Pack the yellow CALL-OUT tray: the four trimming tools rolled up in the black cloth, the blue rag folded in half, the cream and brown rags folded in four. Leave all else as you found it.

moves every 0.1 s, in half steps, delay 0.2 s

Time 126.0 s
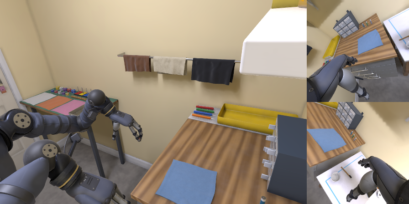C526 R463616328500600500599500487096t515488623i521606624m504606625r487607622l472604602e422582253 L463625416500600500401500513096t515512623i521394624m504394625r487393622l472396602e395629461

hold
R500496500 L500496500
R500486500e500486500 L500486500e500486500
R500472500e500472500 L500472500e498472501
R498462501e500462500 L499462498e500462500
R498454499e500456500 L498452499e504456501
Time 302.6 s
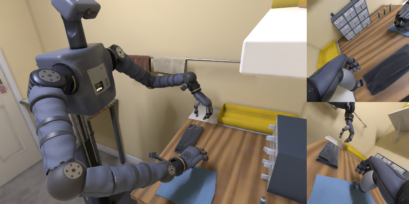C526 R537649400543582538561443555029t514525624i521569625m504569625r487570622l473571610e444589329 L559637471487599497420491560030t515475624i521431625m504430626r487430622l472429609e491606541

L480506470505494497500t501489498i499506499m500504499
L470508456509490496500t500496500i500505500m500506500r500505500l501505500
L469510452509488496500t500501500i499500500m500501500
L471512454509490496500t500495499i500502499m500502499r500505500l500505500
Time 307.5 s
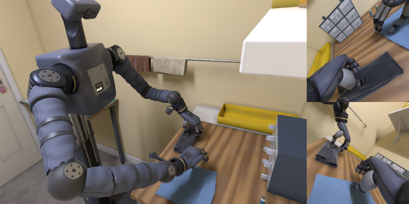C526 R538650400543582538561443554029t514525624i521569625m504569625r487570622l473571610e444589329 L541651448499600501414498551027t515474625i521432625m504432625r487432622l472429610e483618529

hold
L496500501
L498500501
hold
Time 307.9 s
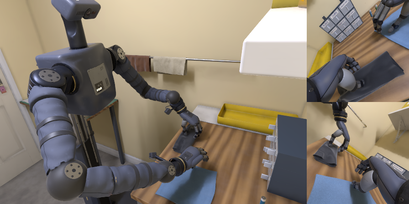C526 R538650400543582538561443555029t514525624i521569625m504569625r487570622l473571610e444589329 L540651449499600501414498551037t515479625i521427625m504427626r487427622l473425610e482618530

hold
L497498503493500489500t500498500m500501500r500503500l500502500
L493496504488500478500t501492499i500502500m500502500r500506500l500505500
L489496507489500480500t500496500i500503500m500504500r500503500l500502500
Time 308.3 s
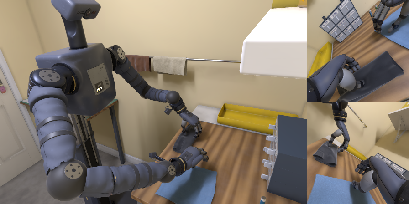C526 R538650400543582538561443554029t514525624i521569625m504569625r487570622l473571610e444589329 L540651449500600500414500551038t515479625i521427625m504427626r487426622l473425610e482619530

L491498506490500486500t500495499m500502499r500504500l500504500
L493500504493500489500t501488497i500507499m500504499r500503500l500504500
L494500502t500497500i500504500m500505500r500505500l500504500
L497502503t500500501i500504500l500503500
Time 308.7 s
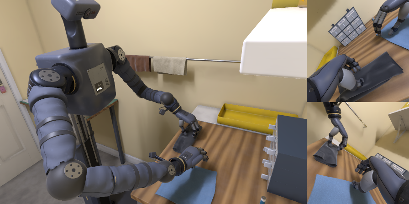C526 R537649400543582538561443555029t514525624i521569625m504569625r487570622l473571610e444589329 L539650450513599492415515550028t515473624i521430625m504430625r487432622l473430610e475619536

L497502503503500503500t499502502i500503501m500504501r500504500l500504500
L496502501507500511500t500498501i500504500m500505500
L498502501511500520500t500499500i500501500m500501500r500504500l500504500
L504504499515500527500t501491498i500505499m500503499r500505500l500505500
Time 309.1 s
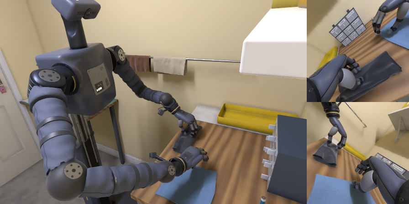C526 R538650400543582538561443555029t514525624i521569625m504569625r487570622l473571610e444589329 L538651450512599493415514550019t515469624i521435626m504436626r487437622l473435610e473620537

L505504497516500529500t500499500i500502500m500501500r500500499l500500499
L503502497t500494498i500503499m500502499r500502500l500503500
L500502500502500501500t500492497i500504499m500503499r500502500l500502500
L494502502499500496500t500495498i500502499m500501499r500501500l500501500
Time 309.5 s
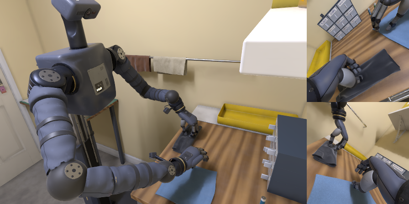C526 R538650400543582538561443554029t514525624i521569625m504569625r487570622l473571610e444589329 L538651450494600503414493550011t516465624i521439625m504439625r487440621l473438609e481618531

L493500504497500497500t500506501i500496500m500497500r500495500l500495500
L495500503t499513503i500493501m500494501r500492500l500492500
L497502503499500498500t499512502i500493501m500494501r500493500l500493500
L497502503t500509501i500494501m500493501r500494500l500494500
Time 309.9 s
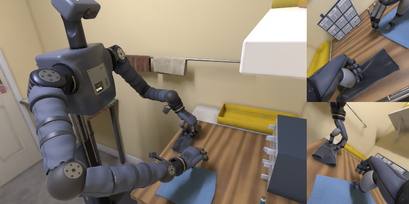C526 R537649400543582538561443555029t514525624i521569625m504569625r487570622l473571610e444589329 L537652451496600502414495551010t516463623i521439624m504438624r487439622l472437609e481619532

L495500503501500502500t500506501m500494501l500496500
L495500503t500508501i500495500m500492501r500495500l500495500
L495500503t500508500
L495502503t500510500i500493500m500496500r500495500l500495500
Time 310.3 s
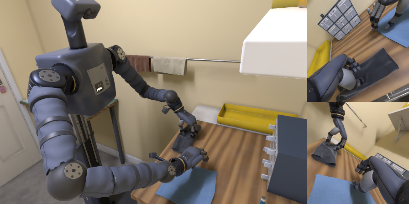C526 R538650400543582538561443554029t514525624i521569625m504569625r487570622l473571610e444589329 L536651451496600502414495551027t515474624i521432625m504431625r487431622l472429609e480618533

L495502503499500496500i500496500
Lt500502500m500500499
Lt500498500m500501500
Lt500496500r500503500l500502500
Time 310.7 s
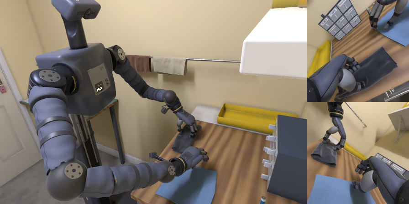C526 R538650400543582538561443554029t514525624i521569625m504569625r487570622l473571610e444589329 L535652452497600502414497551042t515483624i521426625m504425625r487426622l472424609e479619534

Lt501491499i500503500m500502500r500505500l500505500
Lt501486498i500506499m500503499r500505500l500505500
Li500506499m500504499r500504500l500504500
Lt500495499r500503500l500503500
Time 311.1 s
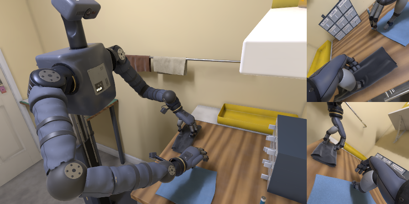C526 R538650400543582538561443555029t514525624i521569625m504569625r487570622l473571610e444589329 L535652452497600502414497551034t515477624i521428625m504427625r487429622l472427609e479619534

Li500502500m500502500r500503500l500503500
Lt500502501r500503500l500503500
Lt500503501i500500501
Lr500502500l501502500
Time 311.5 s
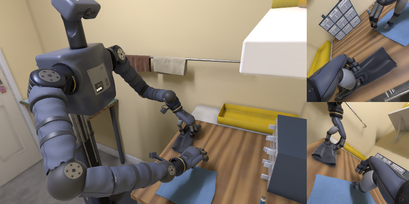C526 R538650400543582538561443555029t514525624i521569625m504569625r487570622l473571610e444589329 L535652452497600502414497551023t516470623i521432624m504430625r487434622l472431609e479619534

Lm500501500
Lt500502500
Lr500501500l500501500
hold
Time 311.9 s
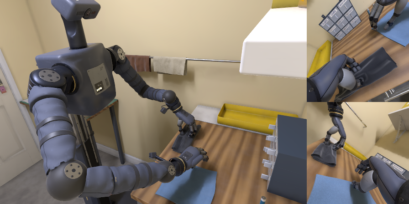C526 R538650400543582538561443555029t514525624i521569625m504569625r487570622l473571610e444589329 L535652452497600502414497551025t515472624i521432625m504431625r487436622l473434609e479619534

Lt500501501
hold
Lm500500501
Lm500501501
